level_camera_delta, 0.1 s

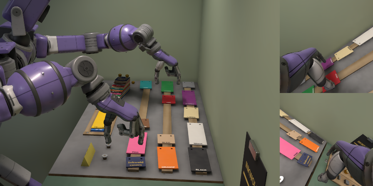R -42 436 801, 0 100 0, 100 0 -8, 48, tips 15 4 125, 15 90 126, 6 44 74, -10 40 66. L 117 450 1335, 1 100 0, -100 1 8, 49, tips 15 -3 124, 15 -90 126, 6 -44 74, -10 -40 66. Base. Camera 558, 0 35 94, 100 0 0

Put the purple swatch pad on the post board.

R500500500500500500501t500500500i499501500m500500500r500500500 L545513529500500499500t500500500i500500500m500500499r500499500 B500500500
